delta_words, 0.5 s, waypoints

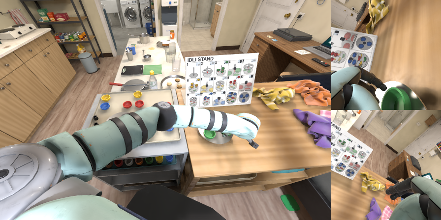R 475 47 126, 0 100 0, 37 0 93, 81, tips 13 -10 103, 18 89 104, 3 89 105. L 296 529 335, -20 97 15, -59 0 -81, 43, tips 12 -1 105, 13 -78 105, 6 -36 60. Base. Head 22 45. Camera 577, -2 74 67, 100 3 0

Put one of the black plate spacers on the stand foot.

R right 0 L left 2 down 1 near 1 close 1t500500500i500500500m500500502 B500500500
